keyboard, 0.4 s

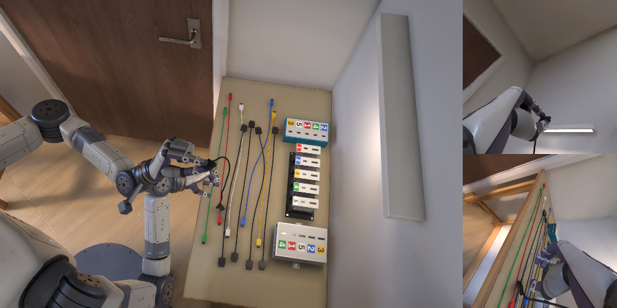R -22 1129 367, 59 74 -32, 48 0 88, 30, tips 15 24 125, 24 69 125, 6 69 125, -10 40 66, -22 39 60. L -36 722 293, 97 -18 -18, 9 90 -42, 0, tips 16 -35 124, 17 -53 126, 7 -45 63, -10 -43 56, -22 -42 51. Base. Camera 2000, 4 91 40, 100 -4 0

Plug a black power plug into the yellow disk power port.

L> d9 r8 w5
